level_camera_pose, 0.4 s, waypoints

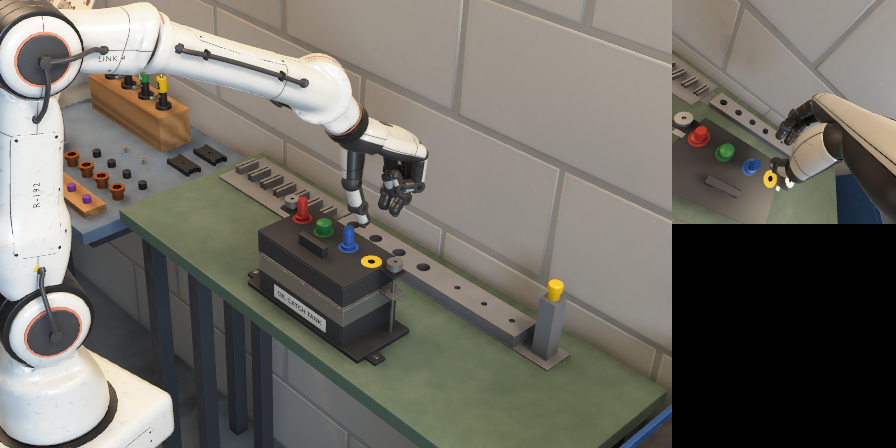R 85 855 1371, 5 100 -2, 73 -2 68, 36, tips 21 38 177, 34 95 178, 9 95 178, -14 58 94, -30 55 84. Base. Camera 1059, 1 54 84, 100 -2 0
R521714593505600498573498568036t500500500i500500500m500500500r500500500l500500500 B500500500

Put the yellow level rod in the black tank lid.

R555714579505600500574496567036t500499500
